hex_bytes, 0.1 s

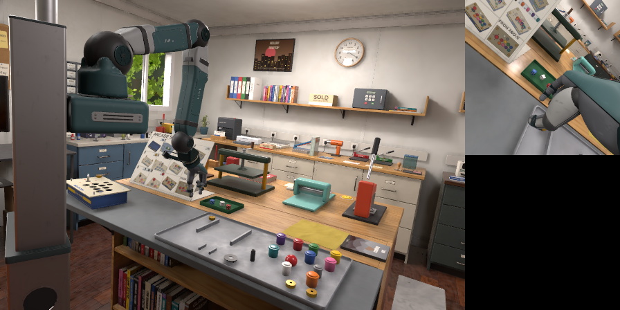R -110 350 1149, -2 100 1, 57 0 82, 23, tips 15 21 125, 15 73 126, 6 43 74. Base. Camera 452, 1 16 99, 100 -9 0

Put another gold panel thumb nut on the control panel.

71782A8388007F3877C2B800800800800800800800800800800800800
